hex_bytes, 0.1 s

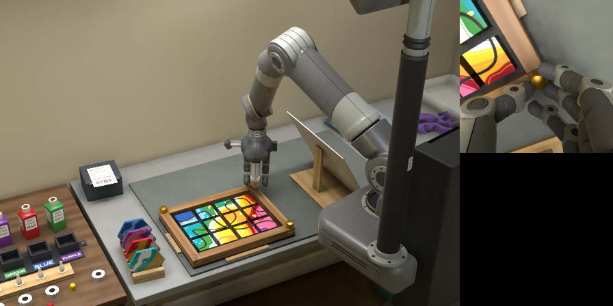R 74 1298 1932, -1 100 0, 7 0 100, 10, tips 0 -14 174, 30 11 178, 0 19 178, -30 -1 173. Base. Camera 1363, 0 52 85, 100 1 0

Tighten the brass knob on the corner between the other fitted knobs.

8057EF8018097F795AFFF800800800800800800800800800800800800800800800
